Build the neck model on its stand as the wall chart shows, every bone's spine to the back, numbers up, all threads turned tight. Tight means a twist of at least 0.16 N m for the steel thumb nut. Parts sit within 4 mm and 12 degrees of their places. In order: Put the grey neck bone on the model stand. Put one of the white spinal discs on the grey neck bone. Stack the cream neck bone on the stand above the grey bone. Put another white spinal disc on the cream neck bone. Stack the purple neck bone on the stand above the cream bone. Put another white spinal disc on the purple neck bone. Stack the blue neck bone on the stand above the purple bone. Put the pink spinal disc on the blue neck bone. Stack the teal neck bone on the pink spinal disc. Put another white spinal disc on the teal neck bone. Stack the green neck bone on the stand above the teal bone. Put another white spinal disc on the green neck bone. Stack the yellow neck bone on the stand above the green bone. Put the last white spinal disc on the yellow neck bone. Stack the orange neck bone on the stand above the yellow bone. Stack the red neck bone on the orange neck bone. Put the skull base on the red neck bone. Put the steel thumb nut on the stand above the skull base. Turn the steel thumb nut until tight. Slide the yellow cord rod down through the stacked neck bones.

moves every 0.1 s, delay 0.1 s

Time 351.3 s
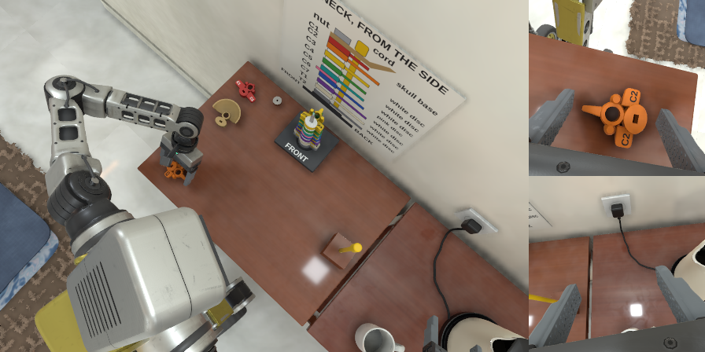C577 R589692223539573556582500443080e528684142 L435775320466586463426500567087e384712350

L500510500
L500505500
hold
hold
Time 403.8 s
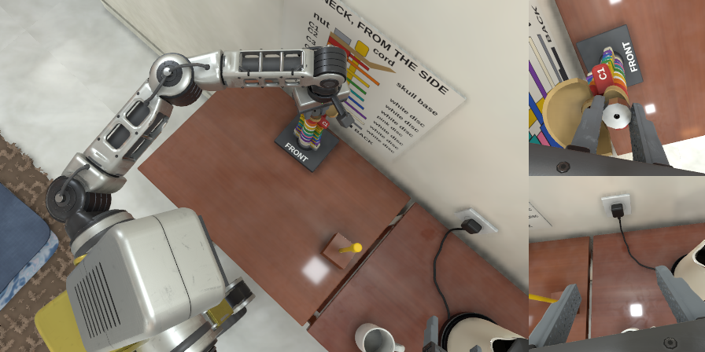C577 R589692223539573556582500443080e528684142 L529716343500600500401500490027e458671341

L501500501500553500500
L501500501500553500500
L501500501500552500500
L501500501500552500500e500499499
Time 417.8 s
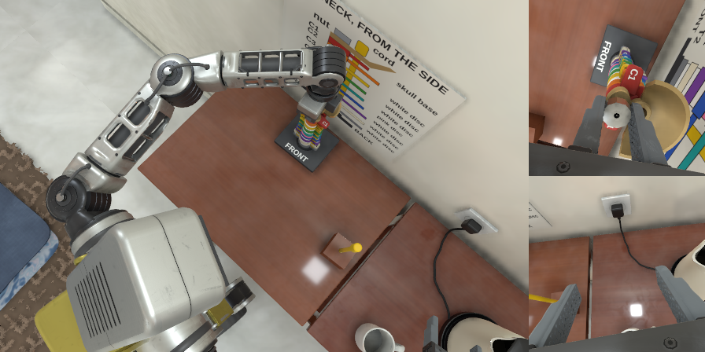C577 R589692223539573556582500443080e528684142 L529716343500600500564500577025e458672341

L501500500500549500500
L501499500500543500500e500498499
L501499500500535500500
L501499500500529500500
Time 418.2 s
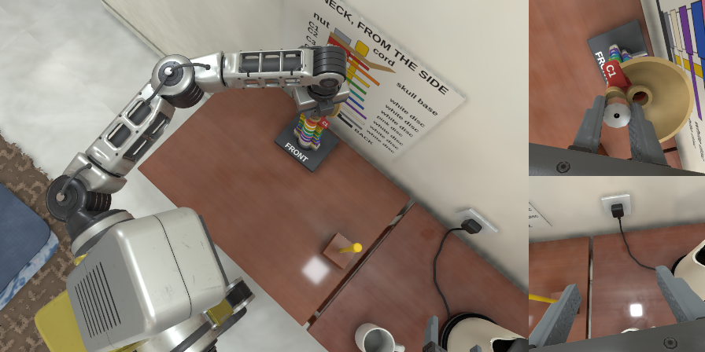C577 R589692223539573556582500443080e528684142 L529716343500600500598500520025e458673341

L501499500500526500500
L501499500500522500500
L501499500500517500500
L501499500500513500500
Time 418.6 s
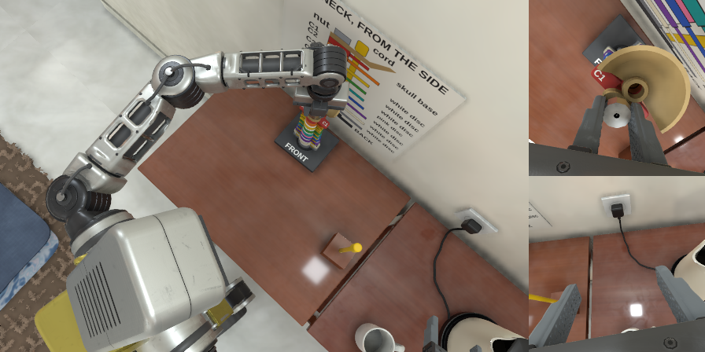C577 R589692223539573556582500443080e528684142 L530716343500600500599500483025e459673341

L501499500500510500500
hold
hold
L500499499500502499510
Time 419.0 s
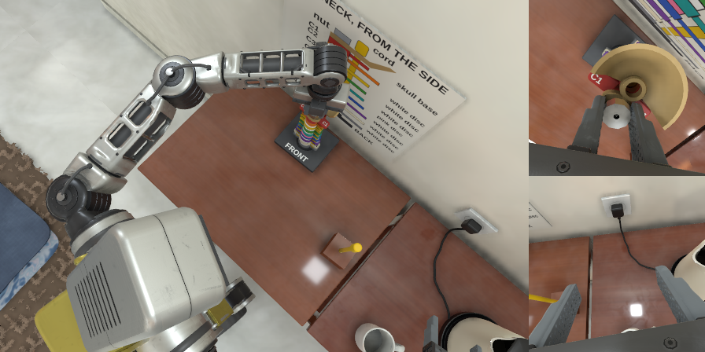C577 R589692223539573556582500443080e528684142 L530716343499600500597500476026e459674341

L500499499500502499509
L500500500
hold
L500501500500497500500
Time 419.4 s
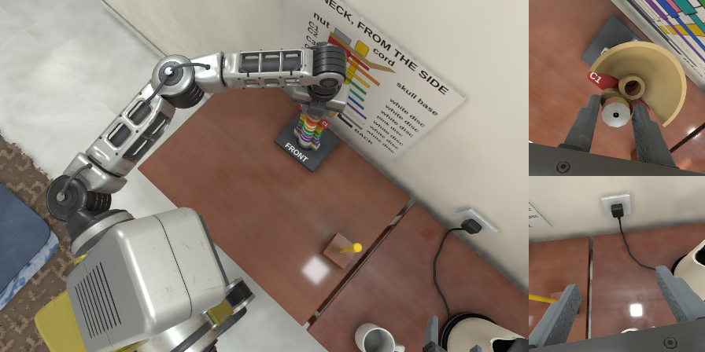C577 R589692223539573556582500443080e528684142 L530716343500600500597500475035e458673342

L500500500500480500500e499497500
L500500500500462500500
L500500500500453500500
L500500500500452500500
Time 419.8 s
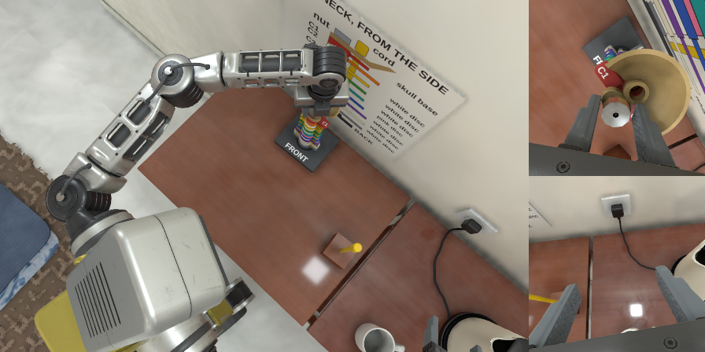C577 R589692223539573556582500443080e527684142 L530716343500600500598500522035e458673342

L500500500500457500500e501496499
L500500500500464500500
L500499500500475500500
L500499500500486500500
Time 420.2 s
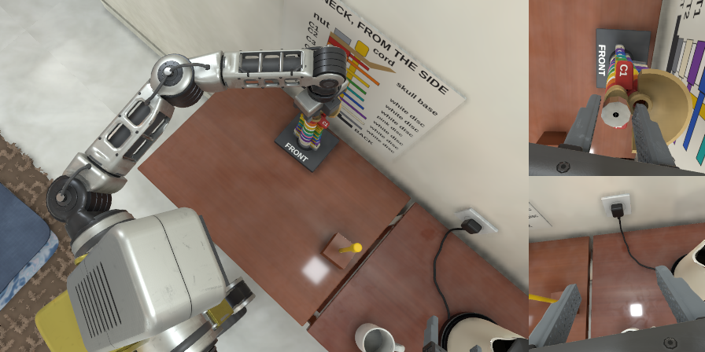C577 R589692223539573556582500443080e528684142 L530716343500600500572500569035e458672341

L500500500500494500500
hold
hold
L500487500
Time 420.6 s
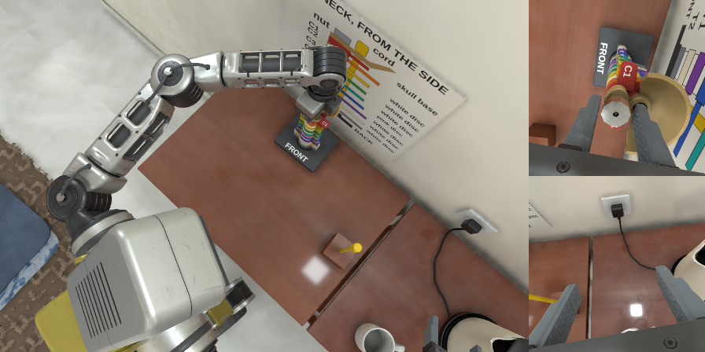C577 R589692223539573556582500443080e528684142 L530716343500600500568500573035e458672341

L500474500
L500470498500497500500
L499473497500492501500
L498482492500486501500
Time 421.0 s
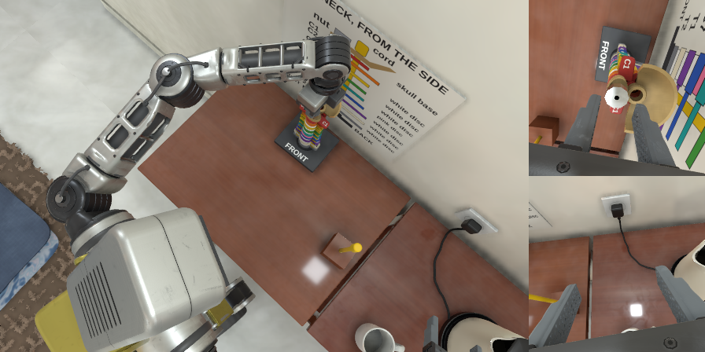C577 R589692223539573556582500443080e528684142 L530704343500600500564500577035e460667338

L497491486501483501505
L496498483501482502500
L496500482501481502500e499495499
L496501482501481502500
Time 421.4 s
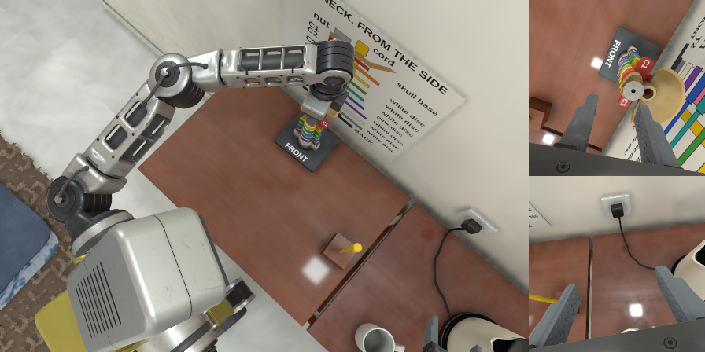C577 R589692223539573556582500443080e528684142 L528702336498600501545500589040e460666338

L496502482500481502500
L496503481500481502500
L496503481500481503500
L496503481500481503500
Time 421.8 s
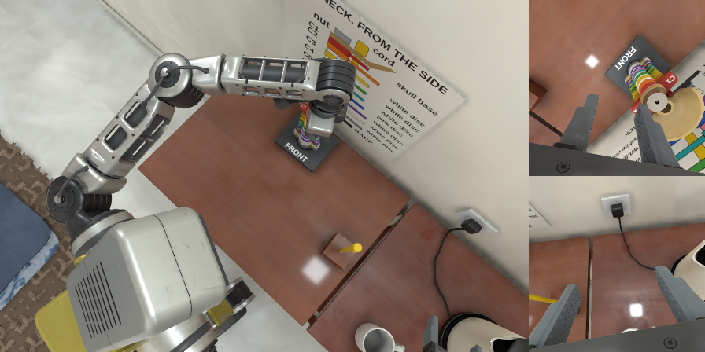C577 R589692223539573556582500443080e528684142 L527703328494600501517500599040e460665337

L497503480500481503500
L497502480500482504500
L497502480500482504500e505493492
L497502480499481504500e503489492
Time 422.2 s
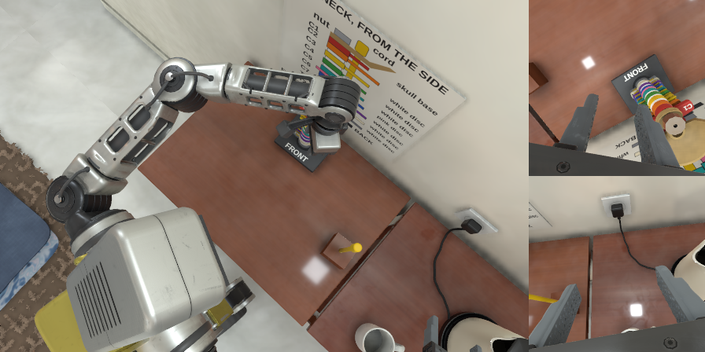C577 R589692223539573556582500443080e528684142 L525704320489599499489500599040e462665335

L497501480498481504500e504493493
L498501480498482505500
L499501479498482506500
L500501479497482506500
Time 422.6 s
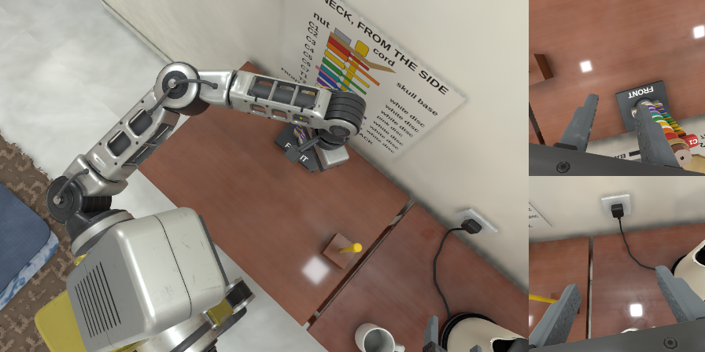C577 R589692223539573556582500443080e528684142 L524705310482598492458500591040e465662331

L500501479497482505500
L500500479496483505500
L502499479496483505500
L503500480495482506500
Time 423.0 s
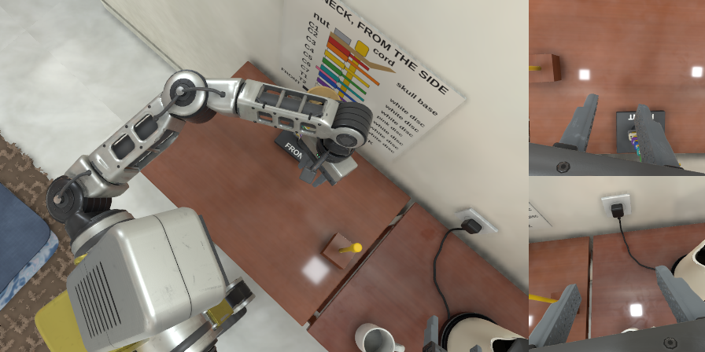C577 R589692223539573556582500443080e528684142 L524705302478596483438500579040e467664329

L504500480494482506500
L505499480494483505500e504502495
L506499480494483505500e503500495
L506499480493483504500e502504499
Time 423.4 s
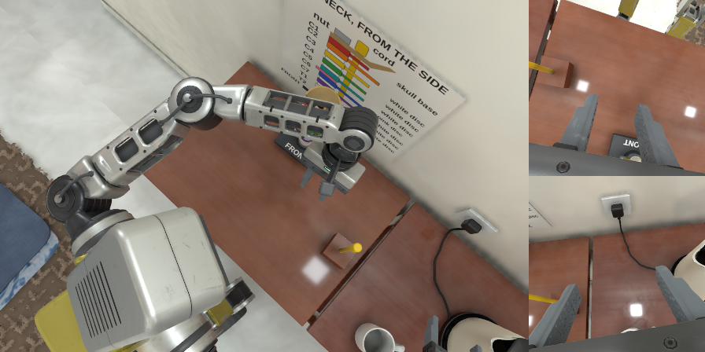C577 R589692223539573556582500443080e528684142 L527704292477591467418500557040e470665326

L507499481492483504500
L508498483492483504500
L510499483492484503500
L511499483491484503500
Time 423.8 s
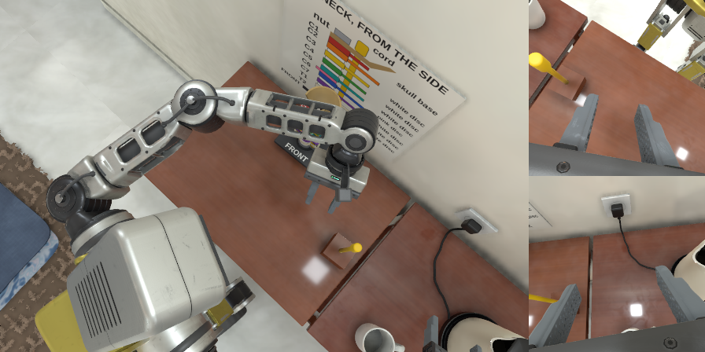C577 R589692223539573556582500443080e528684142 L530704285481586453407500537040e471668326

L511498484491483502500
L511499485491483501500
L511499485491483501500
L513499486490483501500
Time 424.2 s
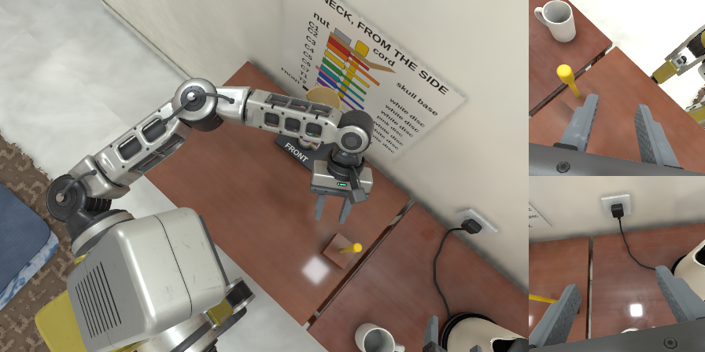C577 R589692223539573556582500443080e528684142 L535703278493579438401500512040e470671328

L513498486490484500500
L513499487491484499500
L513499487491483499500
L514499488490483498500
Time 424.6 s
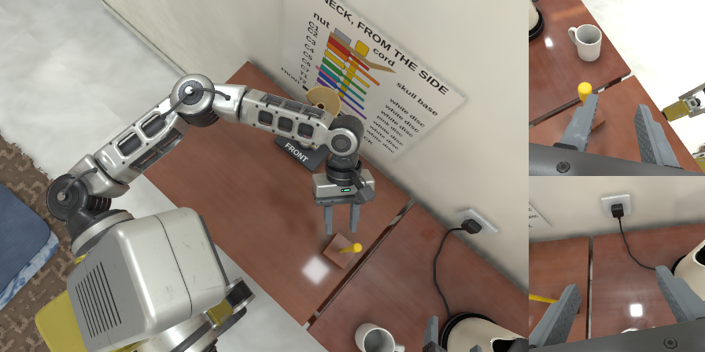C577 R589692223539573556582500443080e528684142 L541703272510569428401500487040e468675332

L514500489490484498500
L514500490491484497500
L514501490492483496500
L513502491492483496500
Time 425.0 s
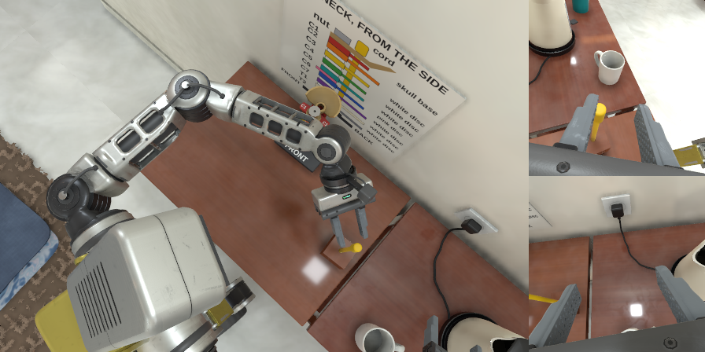C577 R589692223539573556582500443080e528684142 L547703267531558424407500462040e465679336

L513502492492484496500
L511503494493486496500e495499505
L509504495494488496500e496492503
L506505498495491496500e496493503
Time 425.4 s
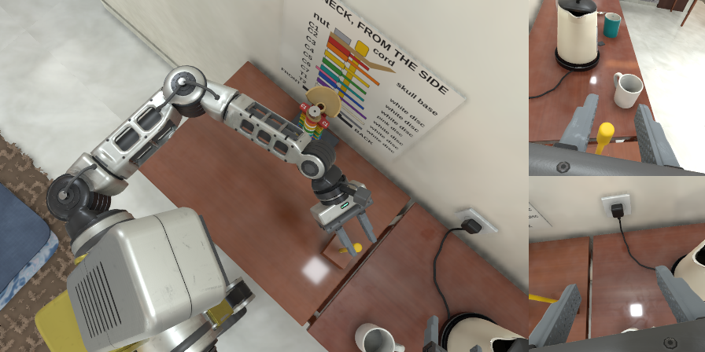C577 R589692223539573556582500443080e528684142 L552704263553546428419500441040e462678340

L503504500497493497500e496495503
Le499498501
hold
L500501500500500500500
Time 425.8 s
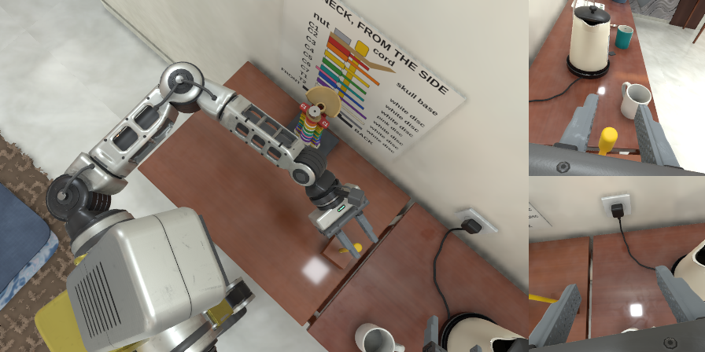C577 R589692223539573556582500443080e528684142 L553705263558543431423500436040e461677340

hold
L500500500
L500501499
L499512499
L499523499
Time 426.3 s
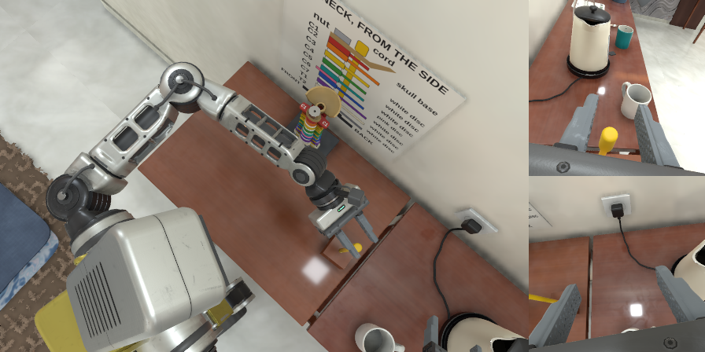C577 R589692223539573556582500443080e527684142 L553706263558543431423500436040e461678340

L500525500
L500521500
L499515500
L500510500
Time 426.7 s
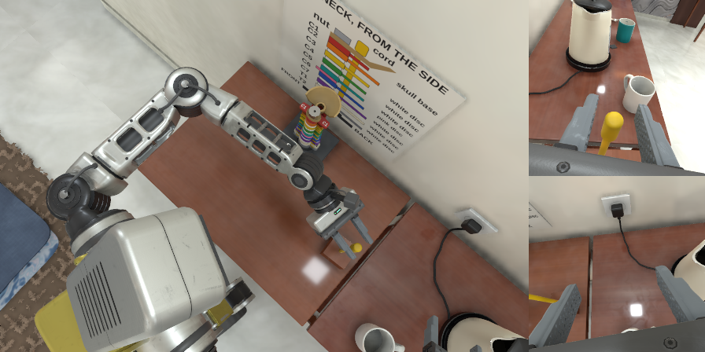C577 R589692223539573556582500443080e527684142 L553716263558543431423500436040e461684340

L500505500
hold
hold
L500500500500500500469
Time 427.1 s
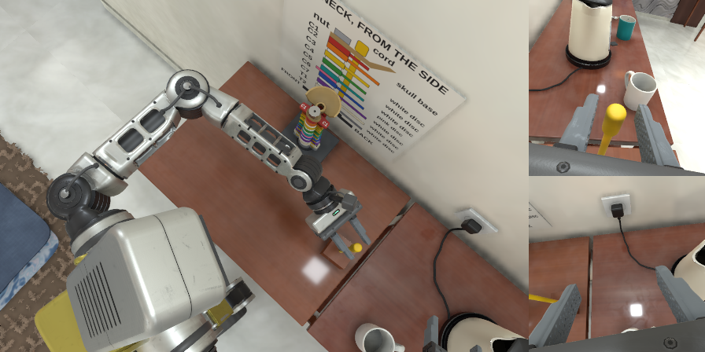C577 R589692223539573556582500443080e528684142 L553718263558543431423500436040e461685340

hold
hold
hold
L500498500
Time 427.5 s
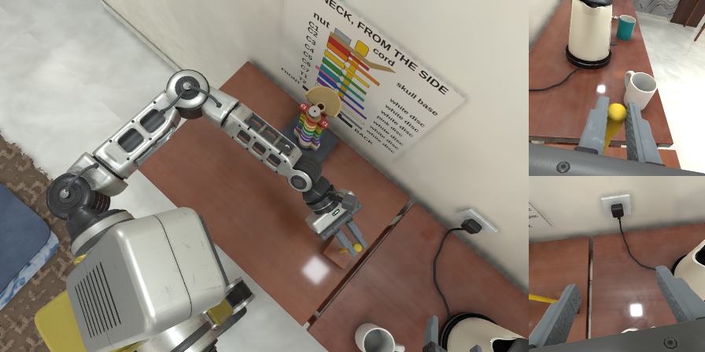C577 R589692223539573556582500443080e528684142 L553718263558543431423500436019e461685340

L500492500
L500484500
L500475500
L500468501e499478499
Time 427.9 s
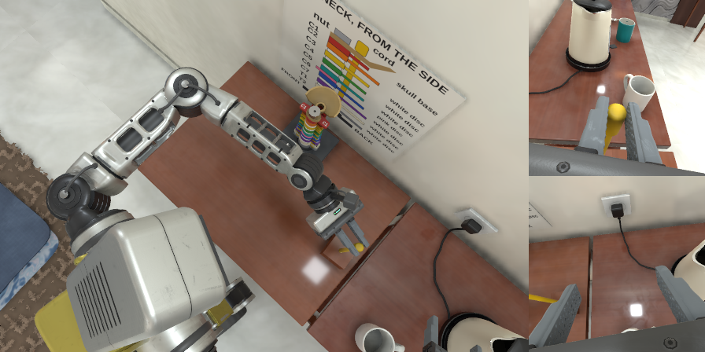C577 R589692223539573556582500443080e528684142 L553713263558543431423500436019e461683340

L499462506500499500500
L498459513500497500500
L494460524500495500500
L492464534500495500500
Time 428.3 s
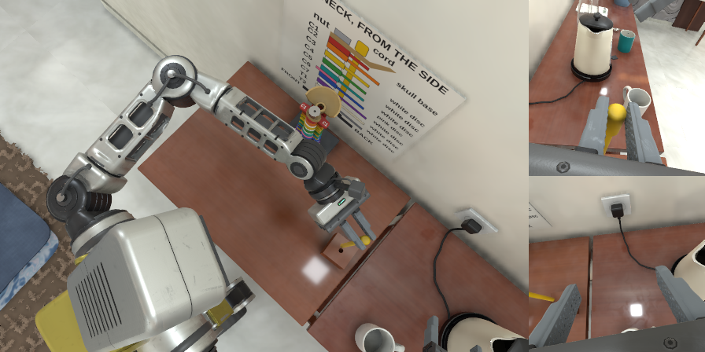C577 R589692223539573556582500443080e528684142 L552697267560543433425500433019e458673341

L490466540500495500500
L489467541500496500500
L489467540500497500500
L489465538500497500500e479490509
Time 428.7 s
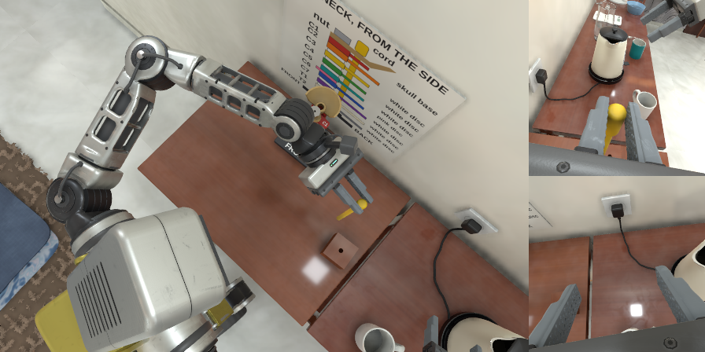C577 R589692223539573556582500443080e528684142 L547680286565543437431500428019e445666349

L489464536500497500500e481487506
L489462535
L489462535499498500500
L490464537499496499500
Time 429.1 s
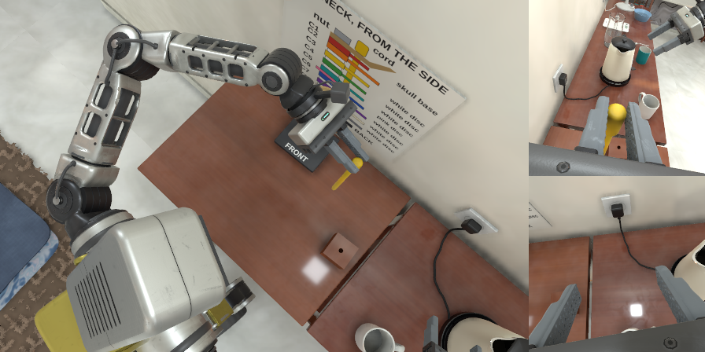C577 R589692223539573556582500443080e528684142 L542663302567542440433500425019e437662351

L491468540500495499500
L491472544500494500500
L493478548500492500500e488492501
L495484550500491500500e488493501
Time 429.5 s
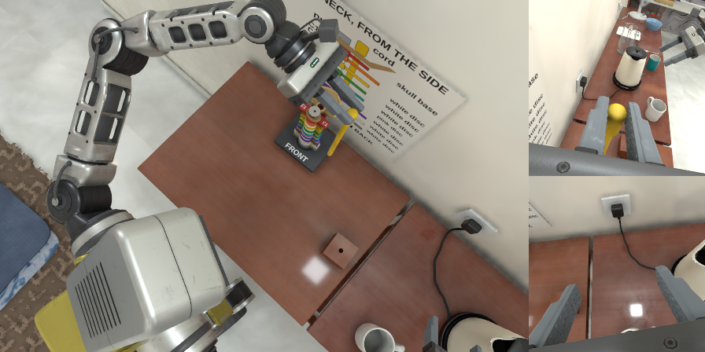C577 R589692223539573556582500443080e528684142 L538651321573542446441500419019e432659352

L496490549500490500500
L497495545500490500500
L498500538500491500500
L498503531500492500500
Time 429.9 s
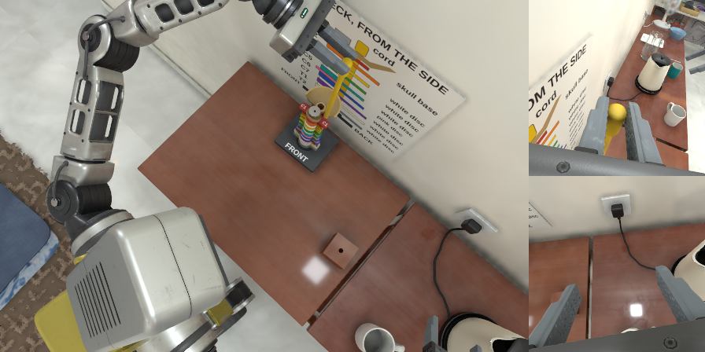C577 R589692223539573556582500443080e527684142 L536648341580542457453500412019e429658353

L499506521500494500500
L500506512501495500500
L500504505
L500501501
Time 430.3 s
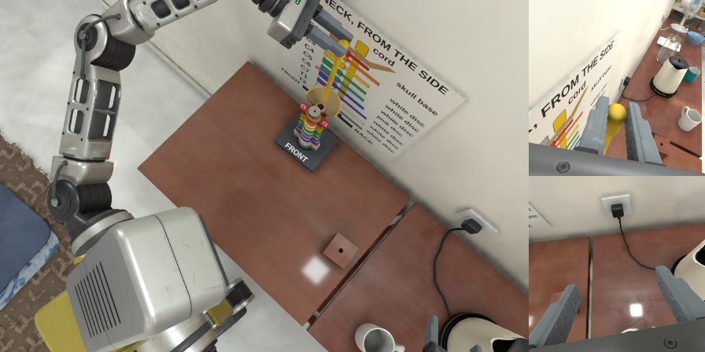C577 R589692223539573556582500443080e527684142 L536650347583542463459501409019e427659354

hold
hold
L499501499
L498503499
L498507499
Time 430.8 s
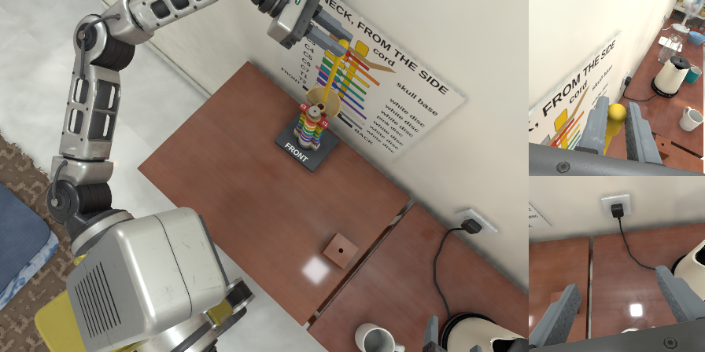C577 R589692223539573556582500443080e527684142 L535651347583542463459501409019e426659354

L499510500
L500513501
L500515500
L500516500499500501500
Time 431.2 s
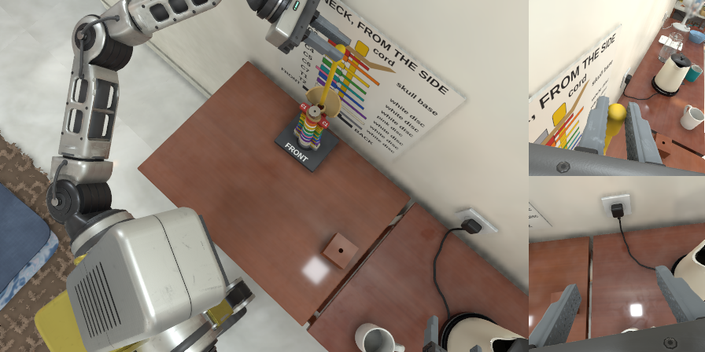C577 R589692223539573556582500443080e527684142 L535656347583542463459501409019e424663355

L500515500
L500516500
L500517500e495505502
L500521500e494505502
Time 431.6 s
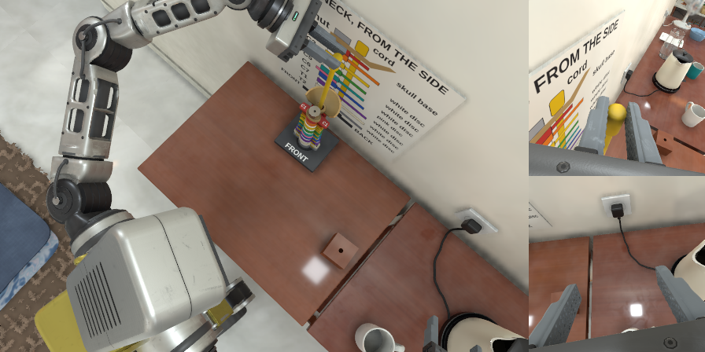C577 R589692223539573556582500443080e527684142 L535662347583542463459500409019e423665356

L500526500e495512504
L500532500e495515505
L501535501e494515504
L500537501
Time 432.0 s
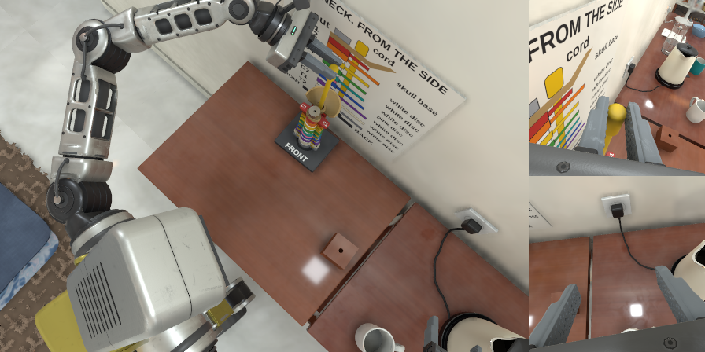C577 R589692223539573556582500443080e528684142 L535675347583542463459500409019e420671358

L500539500
L500539500
L500538500
L500536500
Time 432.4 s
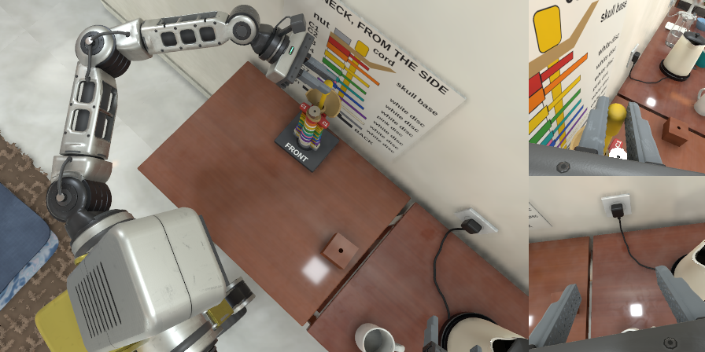C577 R589692223539573556582500443080e528684142 L535690347583542463459499409019e419677359

L500533500
L500528500
L500522500e500507500
L500515500
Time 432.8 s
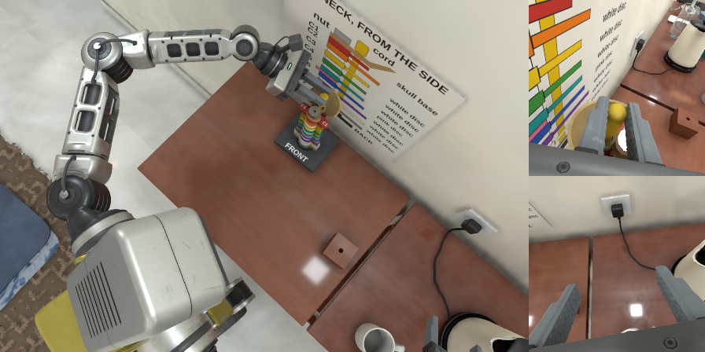C577 R589692223539573556582500443080e528684142 L535706347583542463459499409019e418685360

L500510500501500500522
hold
L500502500500500500500
hold
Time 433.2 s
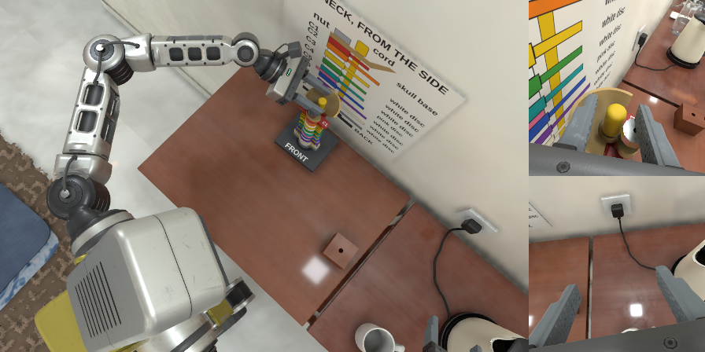C577 R589692223539573556582500443080e528684142 L535709347583543463459500409041e418685360

hold
hold
L492491504
L484482508
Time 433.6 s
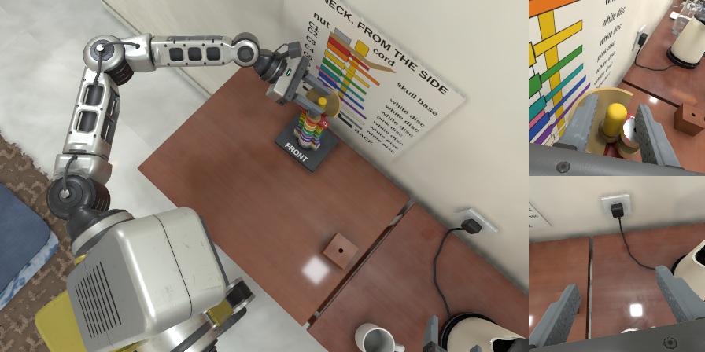C577 R589692223539573556582500443080e528684142 L535709347583542463459500409041e418686360

L476476511
L471475513500500500540
L464481516500500500540
L459490518500501500540
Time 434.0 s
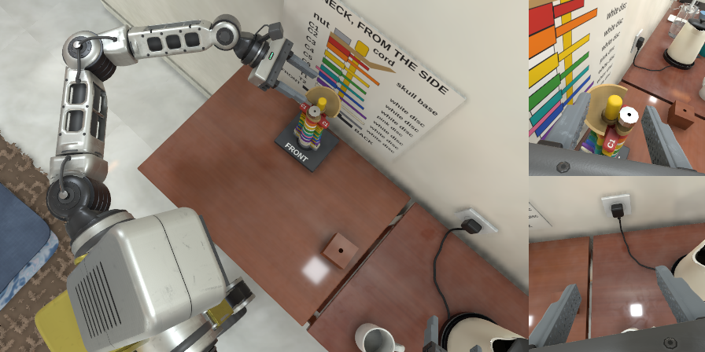C577 R589692223539573556582500443080e528684142 L521698353583542464460500409081e405683360

L461496518500501500529
L467498516
L474499512
L480500509
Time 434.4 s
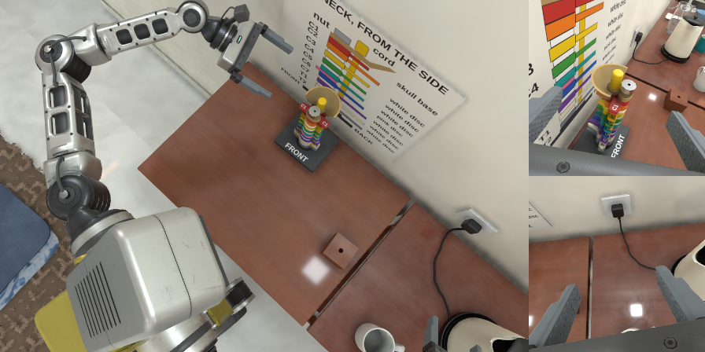C577 R589692223539573556582500443080e528684142 L506697360583542463459500409110e393684358

L489500505
hold
hold
hold
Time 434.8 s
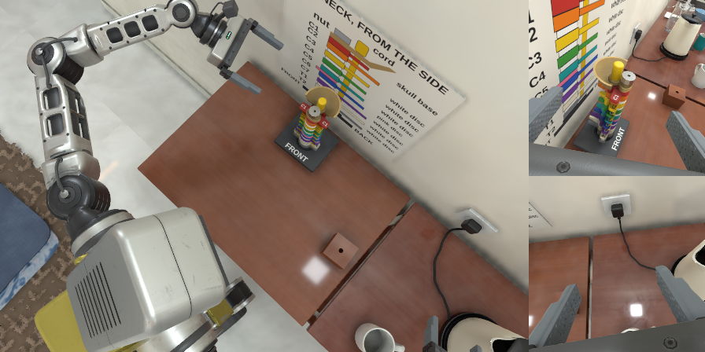C577 R589692223539573556582500443080e528684142 L504697361583542463459500409110e391684358

hold
hold
hold
hold
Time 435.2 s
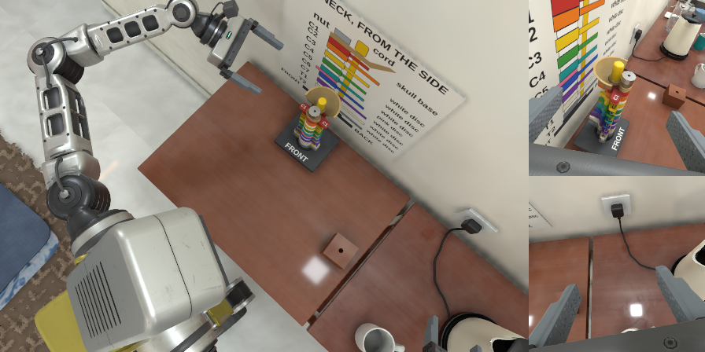C577 R589692223539573556582500443080e528684142 L504697361583542463459500409110e391684358

hold
hold
hold
hold
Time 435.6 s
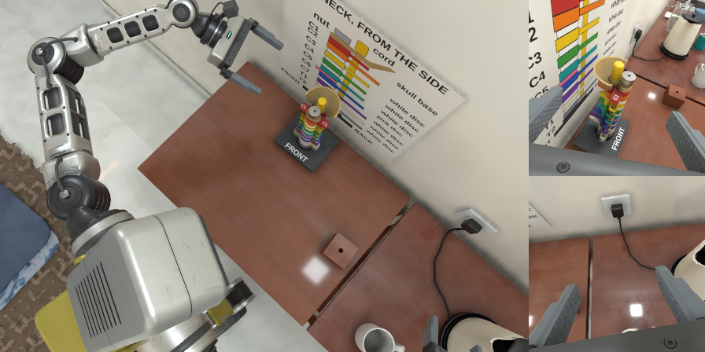C577 R589692223539573556582500443080e528684142 L504697361583542463459500409110e391684358

done
